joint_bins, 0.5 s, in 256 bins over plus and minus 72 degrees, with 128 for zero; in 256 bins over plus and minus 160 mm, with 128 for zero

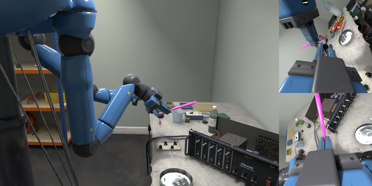R joints -8 -5 137 -27 -88 55, 493 -258 1011, 68 -36 -65, -68 -63 -37, 6. L joints -24 35 54 80 -90 -165, 498 -211 979, -41 -90 -17, -19 27 -95, 18. Torso joints 673. Base. Camera -277 -909 1393, 65 71 -28, 74 -67 0

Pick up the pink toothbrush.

123 122 127 118 141 138 0 128 128 128 128 128 217 0 128 128 128 128
